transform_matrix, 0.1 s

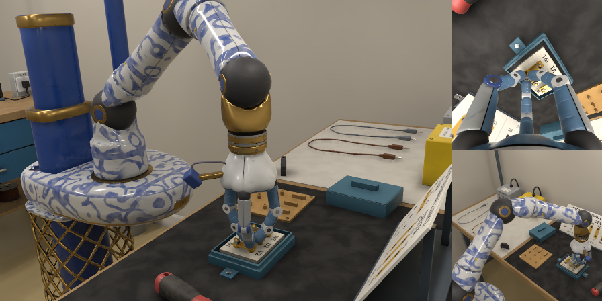R 568 -185 52, 0 -1 -100, -35 94 -1, 6, tips 0 -11 146, 10 6 145, -10 5 145. Base. Camera 900 -715 402, -55 78 -31, 83 56 -5
matrix: -0.936 -0.351 0.002 0.568 -0.351 0.936 -0.007 -0.185 0.001 -0.007 -1.000 0.052; gripper: 0.006; thumb: 0.000 -0.011 0.146; index: 0.010 0.006 0.145; middle: -0.010 0.005 0.145
base: 0.000 0.000 0.000

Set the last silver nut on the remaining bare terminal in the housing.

matrix: -0.937 -0.350 0.002 0.568 -0.350 0.937 -0.007 -0.184 0.000 -0.008 -1.000 0.051; gripper: 0.000; thumb: 0.000 -0.008 0.145; index: 0.006 0.004 0.144; middle: -0.006 0.003 0.143
